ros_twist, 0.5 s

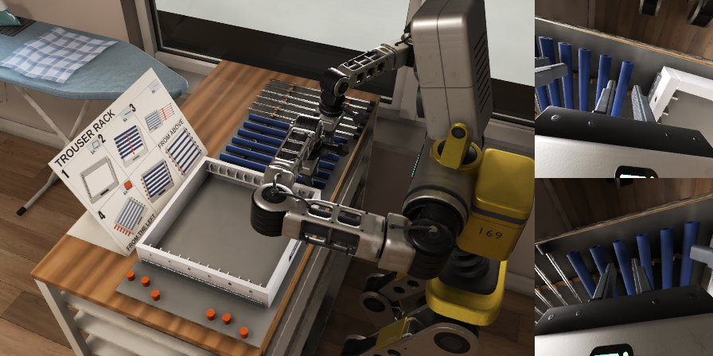R 373 -213 61, 0 7 -100, 1 100 7, 28. L 375 -82 61, 0 -25 -97, 1 97 -25, 29. Base. Camera 67 906 1063, 29 -65 -70, -92 -39 -2

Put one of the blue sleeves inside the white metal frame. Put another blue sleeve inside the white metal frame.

right_twist: {linear: {x: 0.000, y: 0.002, z: -0.050}, angular: {x: 0.00, y: 0.00, z: 0.00}}
right_gripper: {position: 0.028}
left_twist: {linear: {x: 0.000, y: -0.013, z: -0.050}, angular: {x: 0.02, y: 0.01, z: 0.02}}
left_gripper: {position: 0.029}
cmd_vel: {linear: {x: 0.000, y: 0.000}, angular: {z: 0.000}}
